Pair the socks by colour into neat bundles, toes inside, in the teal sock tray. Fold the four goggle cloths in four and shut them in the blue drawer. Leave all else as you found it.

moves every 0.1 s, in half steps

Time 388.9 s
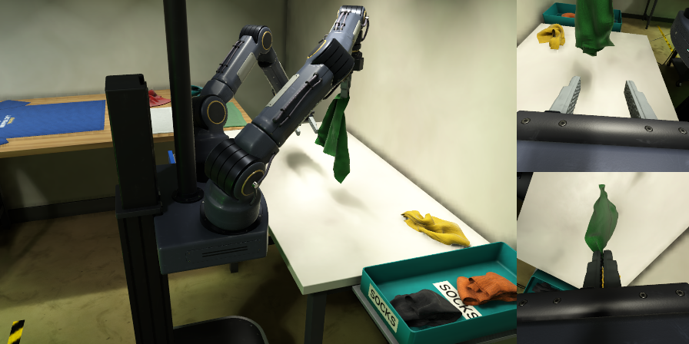C527 R570606590500600500556500583002e545563518 L548650628529534411405500469059e500571638

hold
hold
R498498495500504500500 L500498496502498501500
R498498492500512500500e506504497 L502498492502496501500
R497498489500520500500 L504498488500494500500
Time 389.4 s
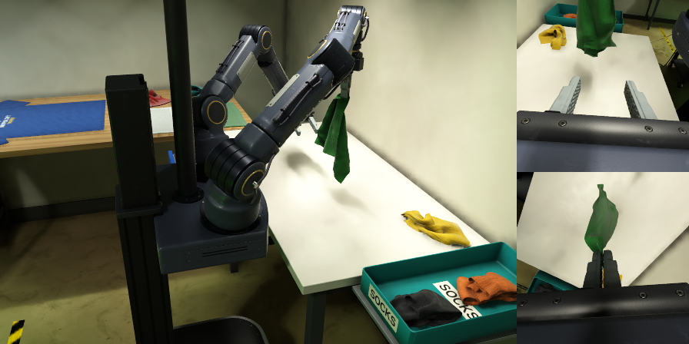C527 R570606590500600499559500581002e546563517 L548650627531534411406500467059e500570638

R496500486500524500500 L507496488500490500500
R495500488501526498500 L508496486500490500500
R496498486501526498500 L508496486500490500497
R496498486500526500500 L508496486500490500500
R496498486502526501500 L508496486500490500500
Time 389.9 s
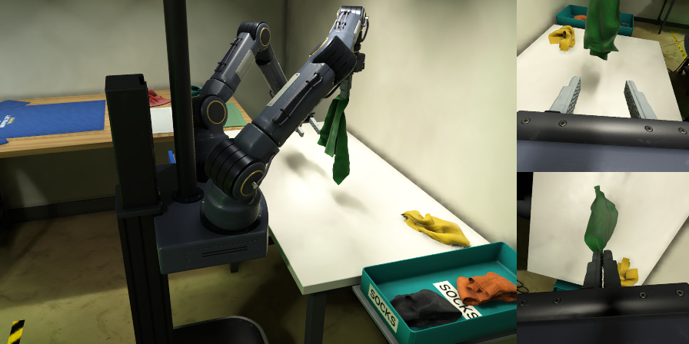C527 R570606587501600499575500566002e546561514 L550650624538534414409500459059e498567637

R496498486502526501500 L508496486501492498500
R496498486500526500500 L508496486501492498500
R496498486500528500500 L508496486500490500500
R496498486500528500500 L508496486500490500500
R496500486500526500500 L508496486502490501500e502490488
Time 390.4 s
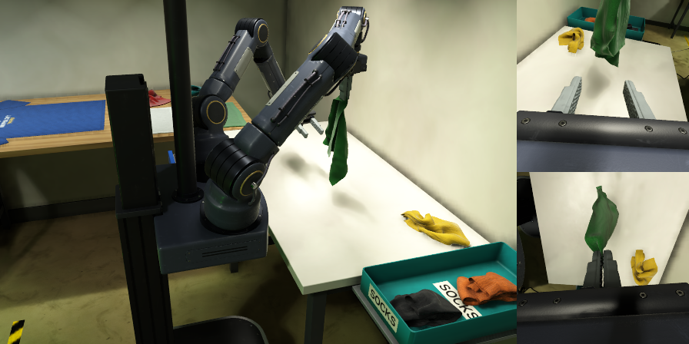C527 R569606584500600500591500542002e545559510 L553649621547534418413500450056e497565635

R495498488500526500500 L508496486502490501497
R496498486500526500500 L508496486500492500500
R495498488500526500500 L508494486500492500500
R496498486500526500500 L508496486500490500496
R496498486500526500500 L508496486500490500500
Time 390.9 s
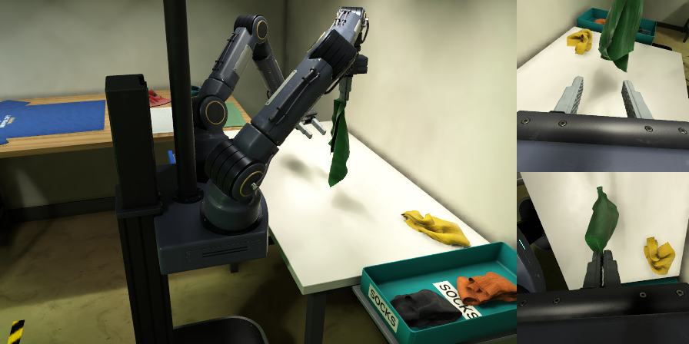C527 R568606581500600499598500517002e544557507 L556649617554534423418500443052e496562633

R496498486500526500500 L508496486500492500500
R496498486500526500500 L508496486500490500500
R496498486500528500500 L508496486500490500500
R496498486501526498500 L508496486501492498500
R497500489501520498500 L507496488500492500497
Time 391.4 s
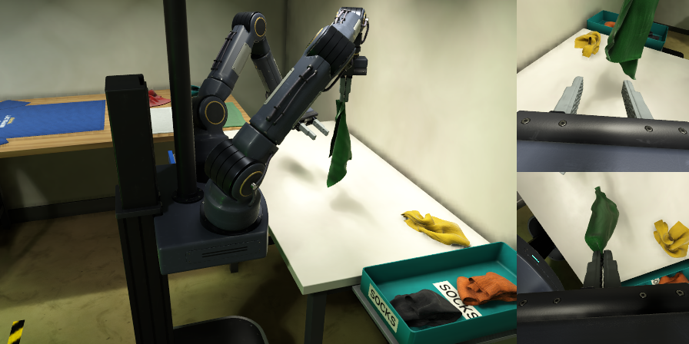C527 R568606578501600499600499492002e542554504 L558648614560534428423500436052e495559631

R498498492502514501500 L503496490500494500500
L501498494
R497500496500502500500 L499498497500500500497
hold
hold
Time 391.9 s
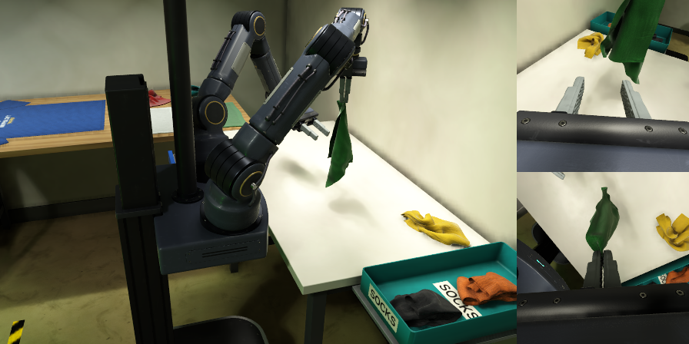C527 R567606578500600500599500485002e542553504 L559648613562534429425499434049e494559631

hold
hold
hold
hold
hold
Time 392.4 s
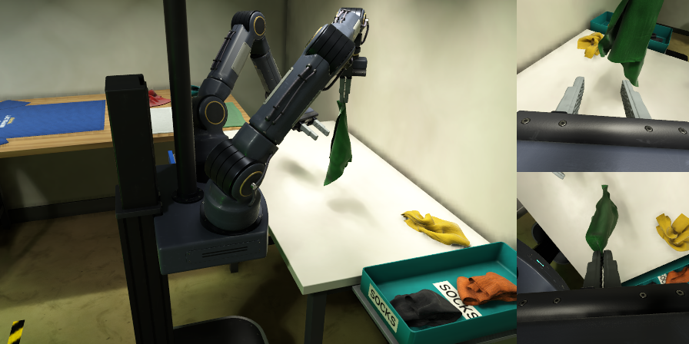C527 R567606578500600500599500485002e542553504 L559648613562534429425499434049e494559631

hold
hold
hold
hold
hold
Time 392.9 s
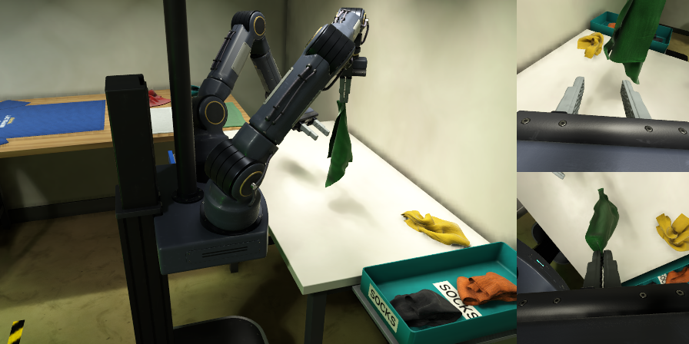C527 R567606578500600500599500485002e542553504 L559648613562534429425499434049e494559631

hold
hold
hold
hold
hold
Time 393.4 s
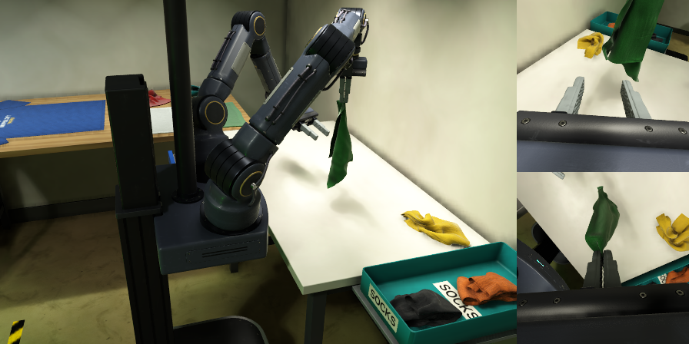C527 R567606578500600500599500485002e542553504 L559648613562534429425499434049e494559631

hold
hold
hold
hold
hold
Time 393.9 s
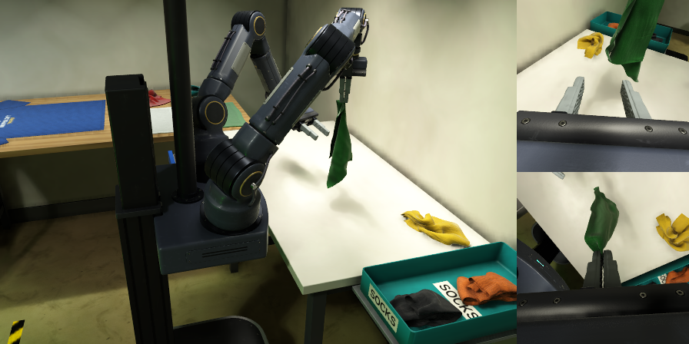C527 R567606578500600500599500485002e542553504 L559648613562534429425499434049e494559631

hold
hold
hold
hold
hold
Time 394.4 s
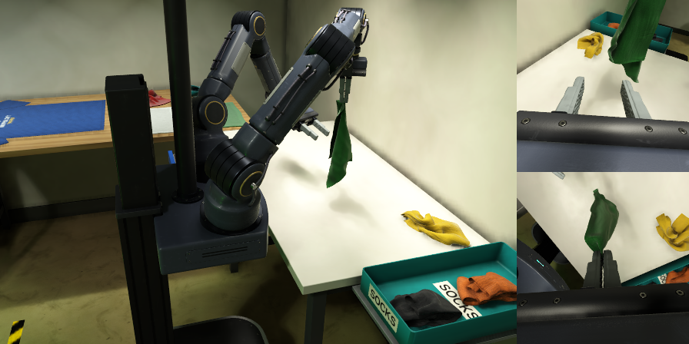C527 R567606578500600500599500485002e542553504 L559648613562534429425499434049e494559631

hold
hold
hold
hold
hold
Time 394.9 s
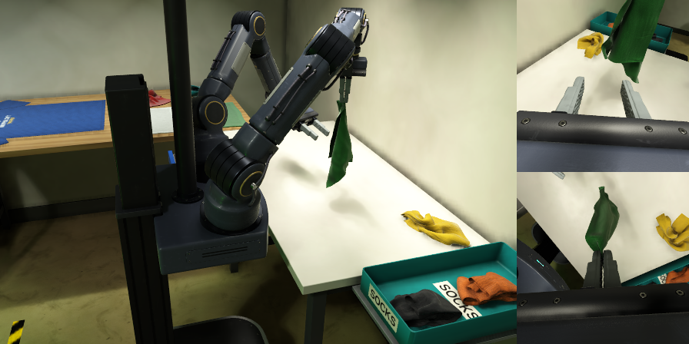C527 R567606578500600500599500485002e542553504 L559648613562534429425499434049e494559631

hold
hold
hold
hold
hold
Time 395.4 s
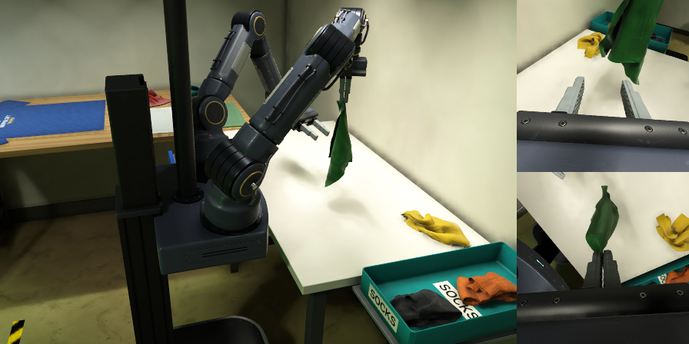C527 R567606578500600500599500485002e542553504 L559648613562534429425499434049e494559631

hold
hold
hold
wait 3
L504500488499502497500
L510502481496504495497
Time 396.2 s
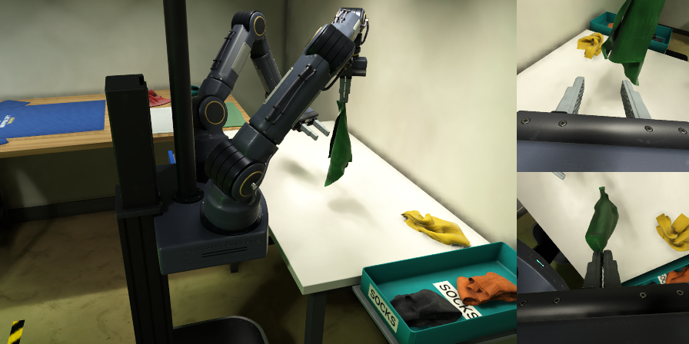C527 R567606578500600500599500485002e542553504 L559648613562533429425500434049e495559631

R499498497 L518502471494504494500
L522504464492506493500
L525504459494504494500
L525504461497502496500
L525502461498502499500
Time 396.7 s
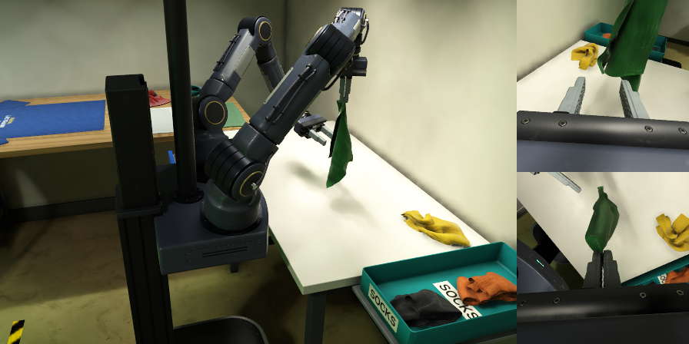C527 R568606578500600500599500485002e542553504 L566649604560526425422500437046e500563632

L524500461
L525500461
L524500463
L521500470501500498497
L512500477
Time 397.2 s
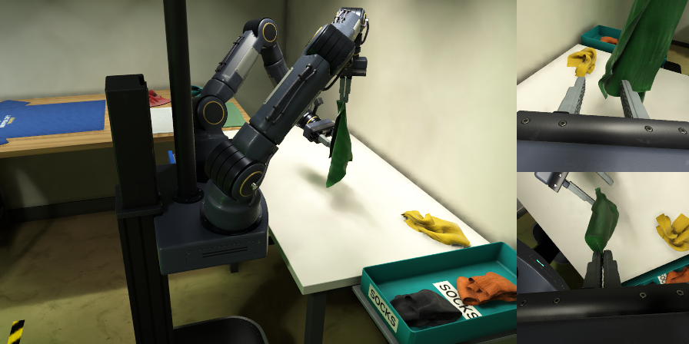C527 R568606578500600500599500485002e542553504 L573650594560526424421500438046e504565630

L506498489e511500492
L500498496
hold
hold
hold
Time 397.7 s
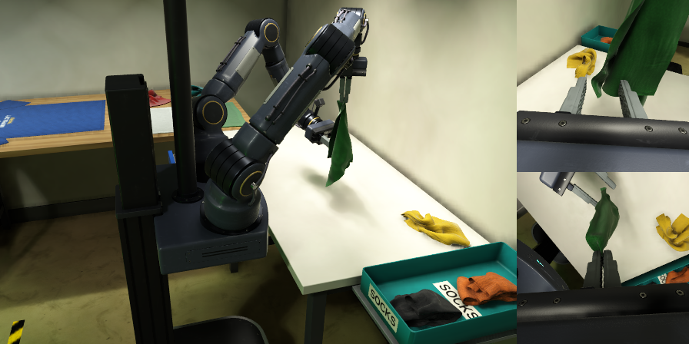C527 R568606578500600500599500485002e542553504 L574650593560526424422500438043e505564629

hold
L499498497500500500493
hold
hold
L499500497
